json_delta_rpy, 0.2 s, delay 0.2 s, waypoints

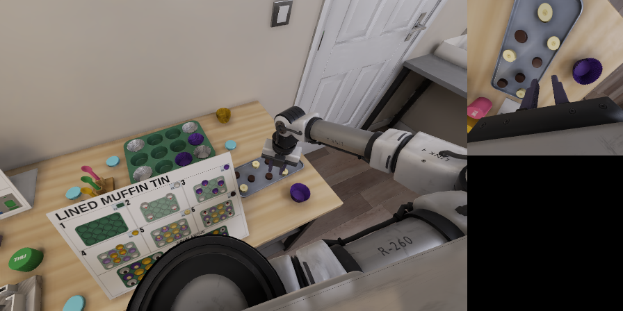R 572 -269 95, 1 0 -100, -58 -81 0, 26. Base. Head -16 52. Camera 242 -21 669, 59 -17 -79, -28 -96 0

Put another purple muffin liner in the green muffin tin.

{"arm": {"position": {"x": -34.6, "y": -32.1, "z": -0.1}, "rotation": {"roll": -0.1, "pitch": 0.7, "yaw": -0.3}}, "base": {"forward": -0.1, "left": 0.1, "turn_left": 0.0}}
